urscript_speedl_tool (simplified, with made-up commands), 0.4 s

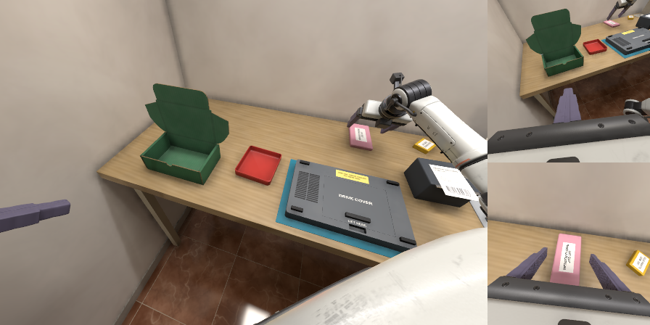R 472 424 601, 21 78 59, 94 0 -33, 108. L -354 321 189, 42 62 67, 85 0 -53, 0. Base. Head -22 46. Camera 488, 0 72 70, 100 0 0

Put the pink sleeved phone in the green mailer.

right: speedl(in_tool([-0.007, 0.000, 0.018, 0.00, 0.00, 0.00]), a=5)
right: rq_move(40)
left: speedl(in_tool([0.000, 0.000, 0.000, 0.00, 0.00, 0.00]), a=5)
left: rq_move(254)
set_base([0.000, 0.000, 0.000])
set_head([0.00, 0.00])
